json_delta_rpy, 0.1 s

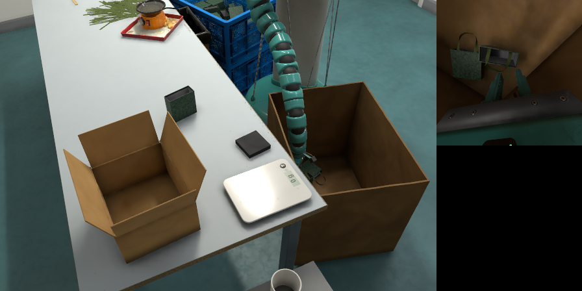R 560 193 167, 4 9 -100, 99 -11 3, 28. Camera 1846 380 1667, -63 -30 -71, -38 92 -6

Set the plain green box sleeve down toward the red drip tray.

{"arm": {"position": {"x": -0.2, "y": -0.2, "z": 10.3}}}
